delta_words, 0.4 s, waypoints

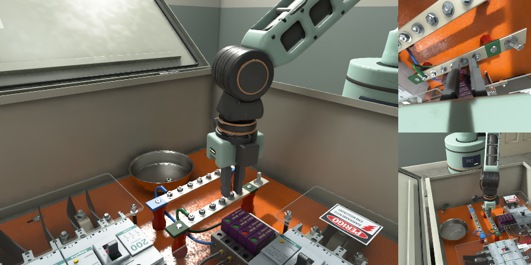R 66 308 423, 0 100 0, 89 0 46, 15. Camera 1005, 1 39 92, 100 -2 0

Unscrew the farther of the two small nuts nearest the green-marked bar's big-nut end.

R down 2 cw 52
